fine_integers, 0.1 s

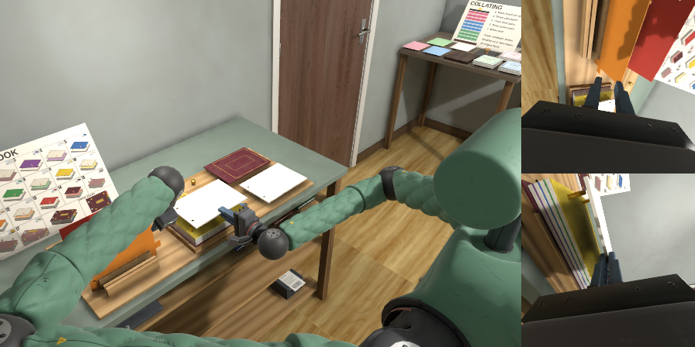R 781 -5 899, 100 4 0, 0 1 100, 4. L 798 223 985, 51 0 -86, 86 0 51, 24. Base. Camera -32 616 1733, 60 -57 -56, -70 -72 -1
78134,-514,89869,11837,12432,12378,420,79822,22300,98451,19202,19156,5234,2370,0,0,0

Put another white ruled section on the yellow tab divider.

78146,444,89808,11823,12420,12414,12,81586,25743,98654,20296,20241,3630,2370,3,8,-4
